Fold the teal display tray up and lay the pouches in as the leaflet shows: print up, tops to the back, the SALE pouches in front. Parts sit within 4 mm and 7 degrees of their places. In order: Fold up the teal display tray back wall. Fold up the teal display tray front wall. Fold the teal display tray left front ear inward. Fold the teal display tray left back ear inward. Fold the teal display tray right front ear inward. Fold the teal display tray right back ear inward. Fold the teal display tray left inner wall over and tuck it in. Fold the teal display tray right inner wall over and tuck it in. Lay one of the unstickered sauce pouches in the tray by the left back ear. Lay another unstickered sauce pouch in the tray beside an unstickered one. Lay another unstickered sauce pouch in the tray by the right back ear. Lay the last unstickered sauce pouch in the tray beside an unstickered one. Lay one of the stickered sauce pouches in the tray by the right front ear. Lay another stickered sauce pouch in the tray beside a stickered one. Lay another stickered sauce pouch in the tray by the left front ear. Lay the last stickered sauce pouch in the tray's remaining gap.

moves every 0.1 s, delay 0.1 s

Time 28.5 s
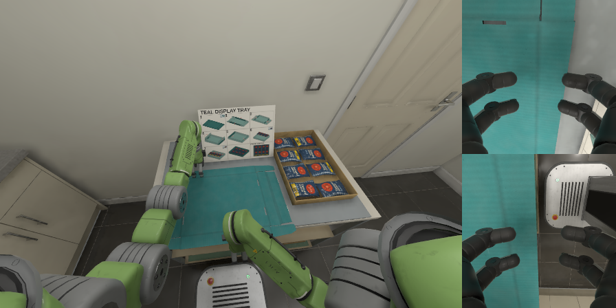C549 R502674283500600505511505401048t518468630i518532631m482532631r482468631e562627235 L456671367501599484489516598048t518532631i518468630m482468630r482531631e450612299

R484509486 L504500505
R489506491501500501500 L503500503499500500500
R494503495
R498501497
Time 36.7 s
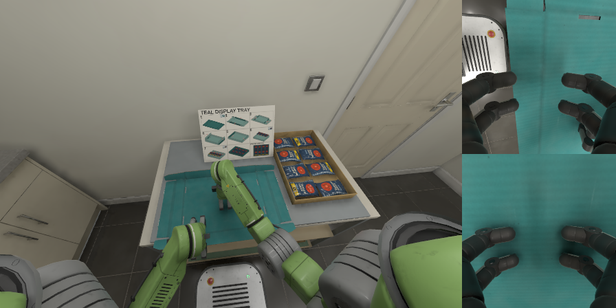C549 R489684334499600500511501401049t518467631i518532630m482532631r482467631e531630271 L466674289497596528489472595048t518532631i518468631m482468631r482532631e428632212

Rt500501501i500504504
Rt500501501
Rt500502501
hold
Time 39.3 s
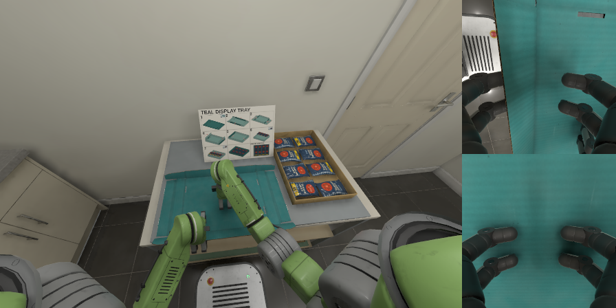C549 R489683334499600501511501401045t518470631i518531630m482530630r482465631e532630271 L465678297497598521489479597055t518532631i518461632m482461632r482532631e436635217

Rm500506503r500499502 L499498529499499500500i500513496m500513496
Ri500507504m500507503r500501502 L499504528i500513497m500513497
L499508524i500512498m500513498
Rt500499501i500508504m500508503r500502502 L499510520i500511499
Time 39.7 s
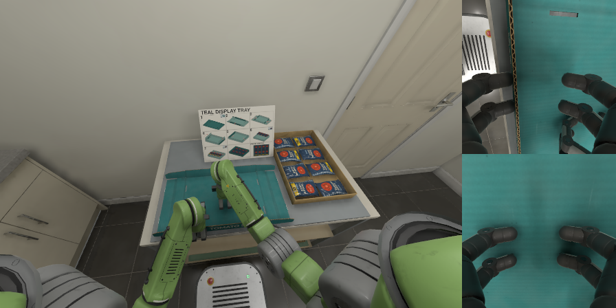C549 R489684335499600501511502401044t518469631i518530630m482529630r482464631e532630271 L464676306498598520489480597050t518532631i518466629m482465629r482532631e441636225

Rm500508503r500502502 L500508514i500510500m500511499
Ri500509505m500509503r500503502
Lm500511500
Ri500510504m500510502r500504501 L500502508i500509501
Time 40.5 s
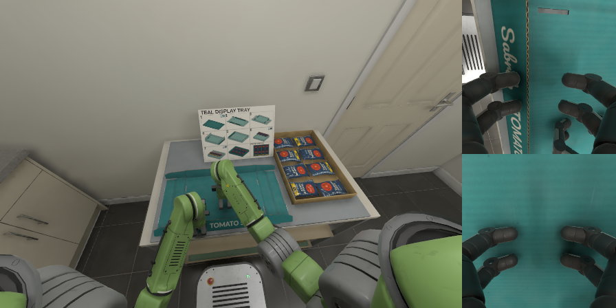C549 R489684335499600501511501401046t518470631i518532630m482533630r482466631e531630270 L464676308498598518489482598043t518532631i518473630m482473630r482532631e442636227

Rm500506503 L481483481490499503500i500500499m500502500
Rt500497501m500505503 L466490482491500505500i500497500m500500499
Rt500497501 L454497482493500508500i500494500m500494500
Rm500504503r500504500 L446500482495499510500i500493501m500492501
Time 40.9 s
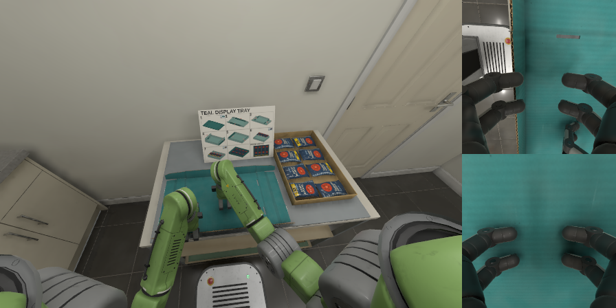C549 R489684334499600501511501401048t518469631i518533630m482534630r482468631e531630270 L456670299495600505489495599041t518532631i518475630m482476630r482532631e443633225

L444501483496499511500
Rm500503504 L446501484496500510500
Rr500501501 L458501487497500509500
Rt500499502 L471501491498500507500
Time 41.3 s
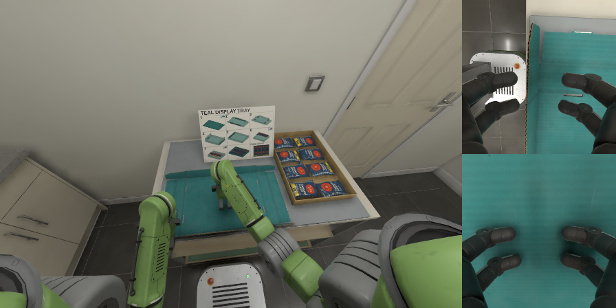C549 R489684334499600501511501401048t518468631i518532630m482534630r482471631e531630270 L433670292482598499488499599047t518532631i518469631m482469631r482532631e448629219

Rr500499501 L485501496
Rt500500502m500503504
Rr500498501
hold
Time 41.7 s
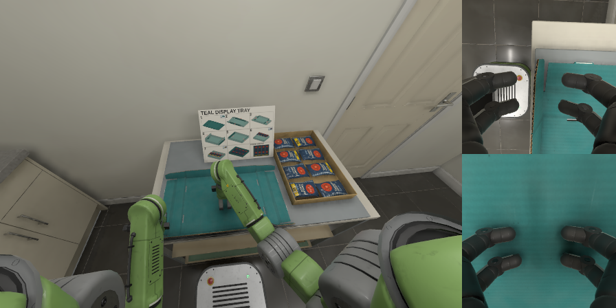C549 R489684334499600501511501401048t518468631i518532630m482533630r482471631e531630270 L425670289477597497488500599047t518532631i518468631m482468631r482532631e450629218

Rt500501501r500497500 L500500500
Ri500511505
Rm500502504r500497500 L499502502500500501500
Rr500497500 L498506504500501502500
L497512506499501502500
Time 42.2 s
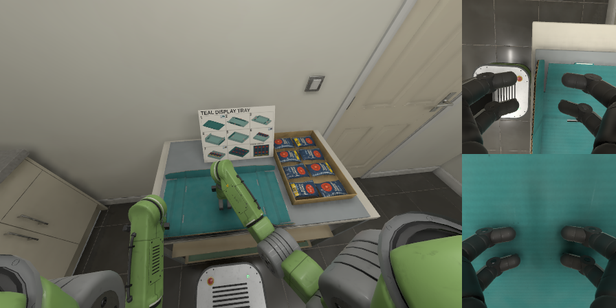C549 R489684334499600501511501401048t519468631i518532630m482533630r482469630e531630270 L424670290476597497488500599047t518532631i518468631m482468631r482532631e450629218

Rt500502501r500498501 L496518509499501502500
L496519513500501502500
Ri500512505 L497515518
L499508524500500499500
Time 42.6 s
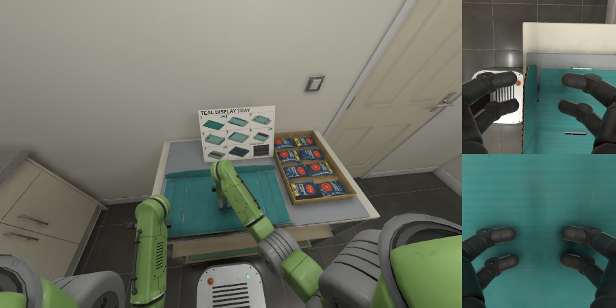C549 R489684334499600500511500401047t518468631i518532630m482533630r482467630e531630270 L423677293473596497490500599047t518532631i518468631m482468631r482532631e449632221

Rm500501504 L502501528500500497500
Rr500500501 L507497529501500495500
L512497527502500493500
L518497524502500490500m500501499
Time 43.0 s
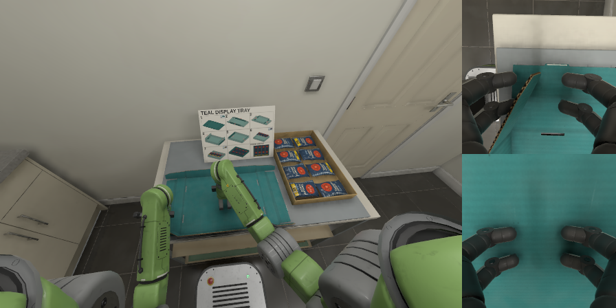C549 R489684334499600500511500401047t518469631i518532630m482533630r482467631e531630270 L424679304476597497490501599047t518532631i518468631m482467631r482532631e448634232

L522497519501500488500
L526498514501500488500
Ri500513506 L528500509502500490500
Rt499502502m500500504 L529501503501500492500
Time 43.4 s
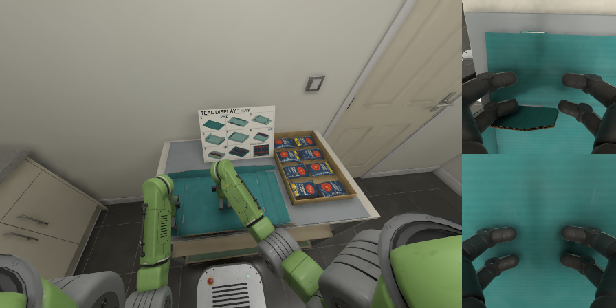C549 R489684334499600500511500401047t518469631i518532630m482533631r482467631e531630270 L433678312492600498490501599047t518532631i518468631m482468630r482532631e447634239

Rt499502501i500513505 L529502497501500495500
L527503493
Rt500500501 L524503489500500499500
Rm500499503 L517502490
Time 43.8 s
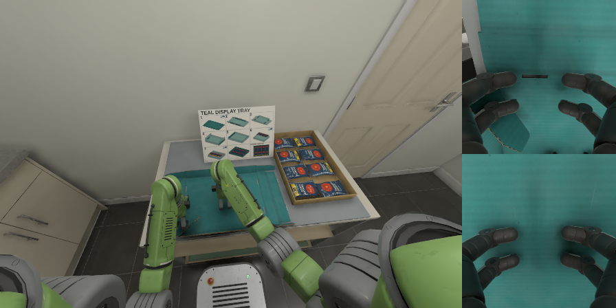C549 R489684334499600500511500401046t518470631i518532631m482533631r482468631e531630270 L445678311499600500490500600047t518532631i518468631m482468630r482532631e447636237

hold
Rt500499501r500501500 L496498502
L484494509m500500501
Rt501499501 L474490512500500501500
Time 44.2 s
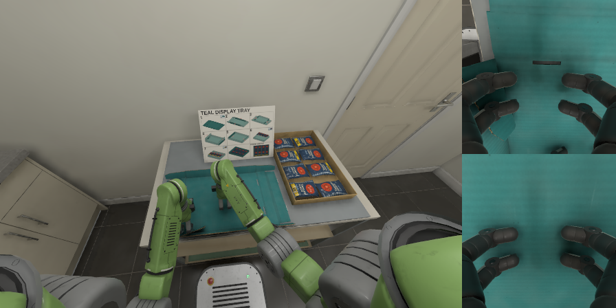C549 R489684334499600500511500401046t518470631i518532631m482533631r482467631e531630270 L449678309499600500490500600047t518532631i518468631m482469630r482532631e446636235

Ri500514505m500499503 L467485512500500504500
L467485517500500505500
Rt500498502 L470489527500500504500
L474494539501500502500
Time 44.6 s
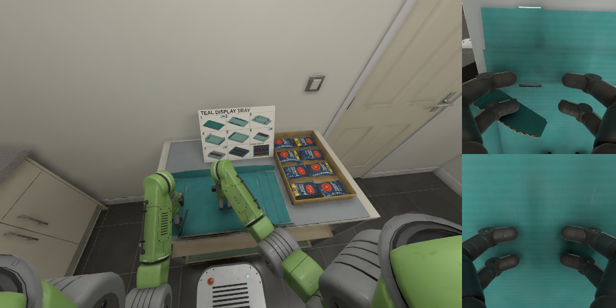C549 R489684334499600500512500401046t519470631i518532631m482533631r482468631e531630270 L436673315496600500490500600048t518532631i518468631m482468631r482532631e447632242

L478498550502500500500
L480500557503500499500
Rt500498501 L481500558504500499500
L481500558504500499500
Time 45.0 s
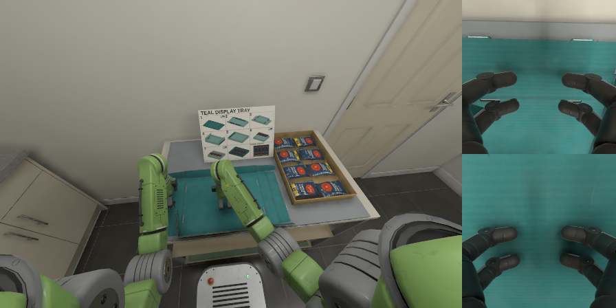C549 R489684334499600500511500401046t519470631i518532631m482532631r482468631e531630270 L426672334496600501490498600048t518532631i518468631m482468631r482532631e443631261

Rm500499502 L481500557504500498500
Rt500497501 L484500549
Ri500515505r500500501 L489500537503500499500
L494499523
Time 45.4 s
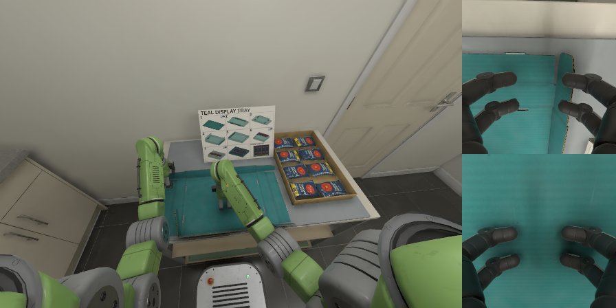C549 R489684334499600500511500401046t519470631i518532630m482533630r482468630e531630270 L418672357499600504490496599048t518532631i518468631m482468631r482532631e437626282

Rr500499501 L498499510
hold
hold
L501500500501500500500
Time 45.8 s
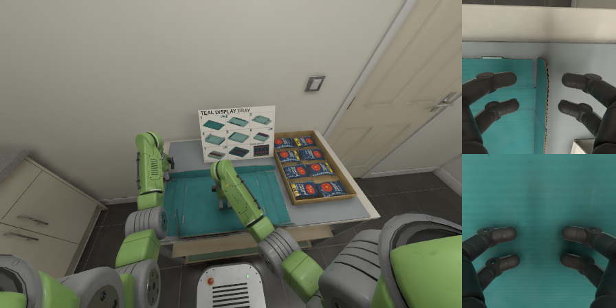C549 R489684334499600500511500401047t519469631i518532630m482533630r482468630e531630270 L416672363499600506490494599048t518532631i518468631m482468631r482532631e435624286

hold
Rm500498503 L501503500
L501508501
Rr500498501 L502513500
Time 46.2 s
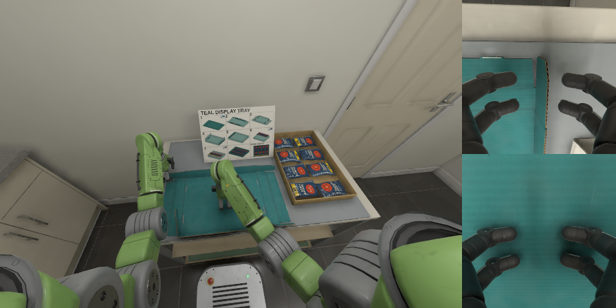C549 R489684334499600500511500401047t519469631i518532630m482533630r482468630e531630270 L416672363499600507490493599048t518532631i518468631m482468631r482532631e435625286

L502519497
Rt499498502 L501519492501500500500
L501514484
Rr500498502 L504508478
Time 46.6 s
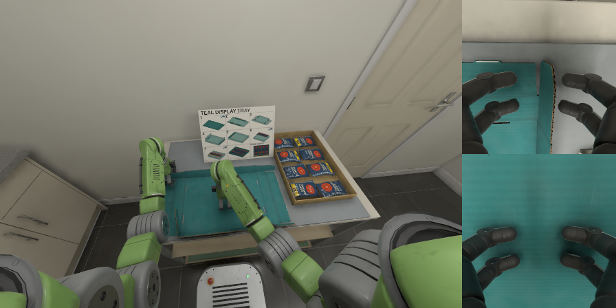C549 R489684334499600500511500401047t518469631i518532630m482533630r482468630e531630270 L417679362499600507490493599048t518532631i518468631m482468631r482532631e436628284

L507502474
L512498474
L518496477
L523496482
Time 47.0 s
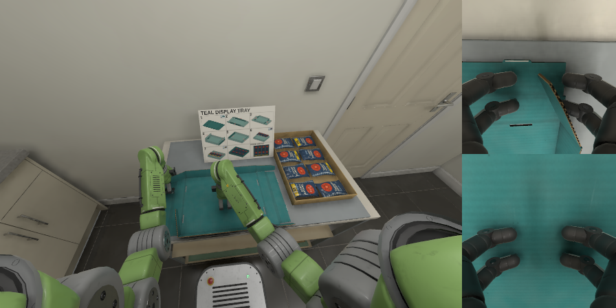C549 R489684334499600500511500401047t518469631i518532630m482533630r482468631e531630270 L420680351499600508490492599048t518532631i518468631m482468631r482533631e439633273

Rt500498501 L526496487
L528498493r500499500
Rt501498501 L530499498
Rr500498502 L530501504
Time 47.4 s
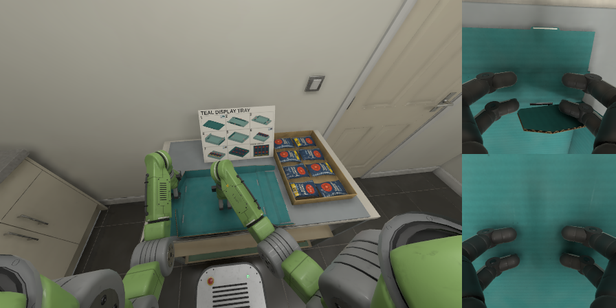C549 R489684334499600500511500401048t518469631i518532630m482532630r482468631e531630270 L430679345499600508490492599048t518532631i518468631m482468631r482533631e442634267

Ri500515506 L529502509r500499500
L525502513
Rt500499502 L521502516
L514502514
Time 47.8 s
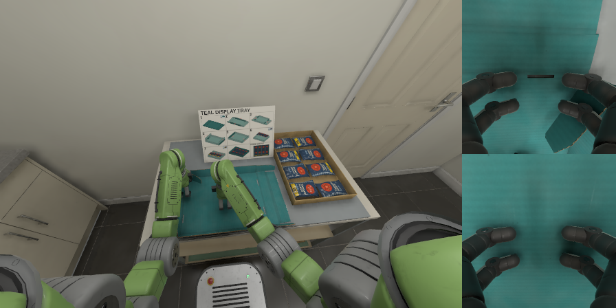C549 R489684334499600500511500401048t519468631i518532630m482532631r482468631e531630270 L442679348499600507490493599048t518532631i518468631m482468631r482532631e446634269

Rt500500501m500498502 L507501509
Rr500497501 L498498500
L489495490
L479491485
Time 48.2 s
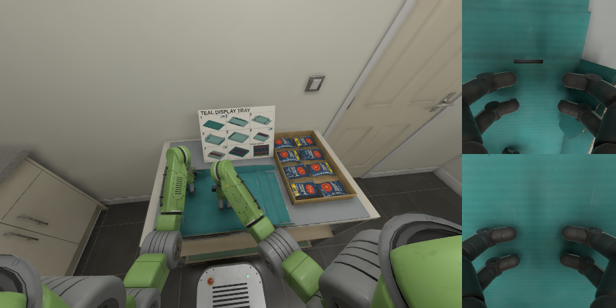C549 R489684334499600500511500401048t519469631i518532630m482533631r482468631e531630270 L445679351499600507490493599048t518532631i518468631m482468631r482531631e446633272

L471487484
L471480490r500501500
L478474499501500501500
L486473507502500501500
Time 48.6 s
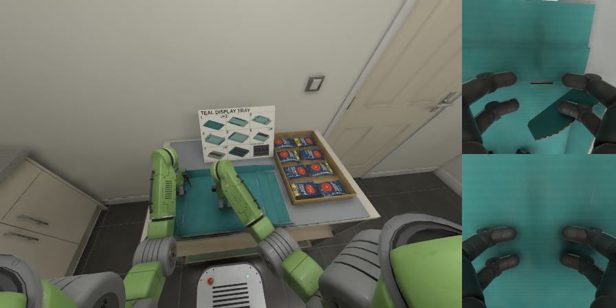C549 R489684334499600500511500401048t519468631i518532630m482532631r482468631e531630270 L435673346500600508490492599048t518532631i518468631m482468631r482531631e444632268

L495477510
L500485508501500500500
Rt499500502
L500499501
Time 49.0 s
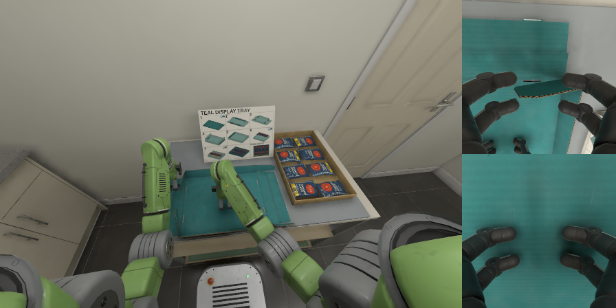C549 R489684334499600500511500401048t519468631i518532630m482532631r482468630e531630270 L431664349499599511490489599048t518532631i518468631m482468631r482532631e442628271

Rt499501502
hold
Rm500497502
Rt500500501
L501500500
hold
Rt501499501
hold
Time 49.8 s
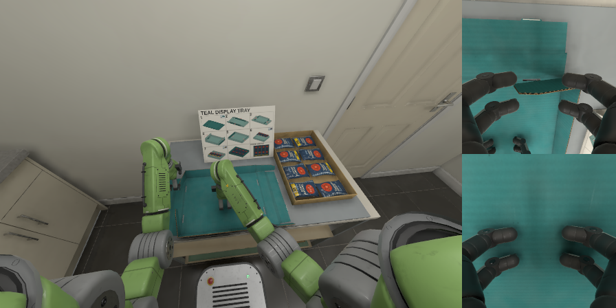C549 R489684334500600500511500401047t518469631i518532630m482532631r482467631e531630270 L431663349499599511490489599048t518532631i518468631m482468631r482532631e442628271

L500500500
L502500499t500498500i500503500m500502500r500497500
L510500497498500500500t500496500i500505500m500504500r500495500
L521499493497500500500i500505500m500505500
L536497488495500500500t500495500i500505500m500505500r500495500
